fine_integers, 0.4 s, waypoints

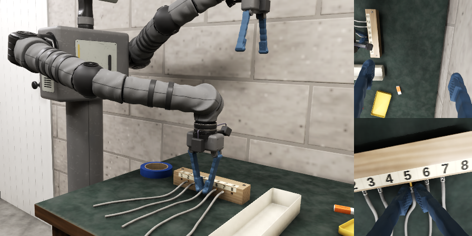R 659 8 30, 1 1 -100, 99 12 2, 5. L 627 265 435, -1 0 -100, 0 100 0, 124. Camera 1225 -672 373, -70 70 -16, 70 71 3
65923,837,3018,20745,23522,245,480,62740,26453,43472,-1,-31364,32,12400

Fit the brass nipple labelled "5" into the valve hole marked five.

65797,1354,3022,20742,23527,250,15,62748,26432,43472,2,-31361,27,12400
